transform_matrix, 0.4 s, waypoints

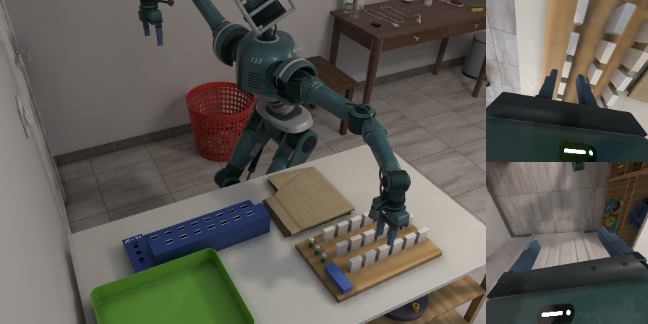R 381 -293 417, 0 0 -100, 0 100 0, 110. L 178 822 115, 2 7 -100, -14 -99 -8, 37. Base. Camera 1084 1366 1141, -45 -65 -61, -82 57 0
right matrix: -1.000 0.001 0.001 0.381 0.001 1.000 0.000 -0.293 -0.001 0.000 -1.000 0.417; gripper: 0.110
left matrix: 0.990 -0.140 0.016 0.178 -0.141 -0.987 0.075 0.822 0.005 -0.076 -0.997 0.115; gripper: 0.037
base: 0.000 0.000 0.000

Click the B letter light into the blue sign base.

left matrix: 0.990 -0.140 0.009 0.177 -0.140 -0.988 0.068 0.825 -0.001 -0.069 -0.998 0.049
